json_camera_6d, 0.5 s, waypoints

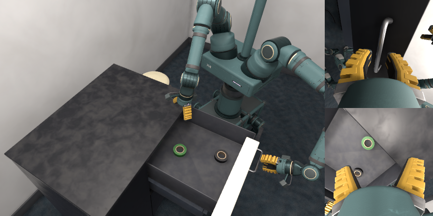R 95 14 1177, -12 70 71, -39 -69 61, 83. L 490 265 1146, -77 -6 63, -37 -77 -52, 32. Camera 1146, -1 -68 -74
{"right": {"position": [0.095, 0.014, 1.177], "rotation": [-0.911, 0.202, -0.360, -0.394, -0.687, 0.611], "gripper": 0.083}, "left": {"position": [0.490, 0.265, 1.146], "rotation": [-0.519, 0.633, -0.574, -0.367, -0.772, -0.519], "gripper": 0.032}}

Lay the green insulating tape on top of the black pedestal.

{"right": {"position": [0.128, 0.123, 1.216], "rotation": [-0.946, 0.045, -0.320, -0.254, -0.717, 0.649], "gripper": 0.083}, "left": {"position": [0.499, 0.265, 1.138], "rotation": [-0.520, 0.634, -0.573, -0.375, -0.772, -0.513], "gripper": 0.030}}
